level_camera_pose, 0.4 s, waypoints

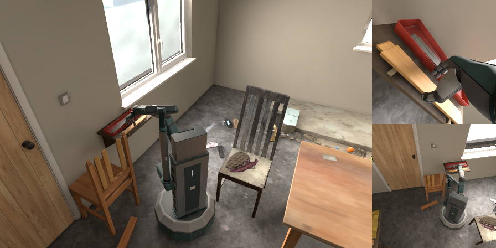R -525 1282 1787, 8 99 14, -88 0 47, 56, tips 16 11 124, 21 82 125, 4 82 126. Base. Camera 2070, 0 58 81, 100 1 0
R369820697508599514412500547056t500500500i500500500m500500500 B500500500

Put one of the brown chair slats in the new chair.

R369826696508599513412501547056
